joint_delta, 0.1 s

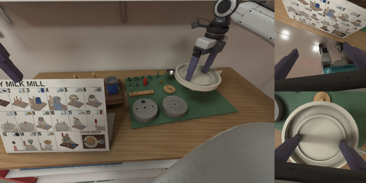R joints 124 85 -106 96 95 -107 11, 376 -507 199, 0 0 -100, 2 -100 0, 112. L joints 146 27 -116 86 -43 98 -129, 416 145 373, 0 0 -100, 0 -100 0, 128. Torso joints 400. Base. Head -30 43. Camera 142 -42 494, 63 -37 -68, -50 -87 0

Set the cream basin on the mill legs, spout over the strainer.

R503499502501500496502512 L501502500502500500500500 B500500512
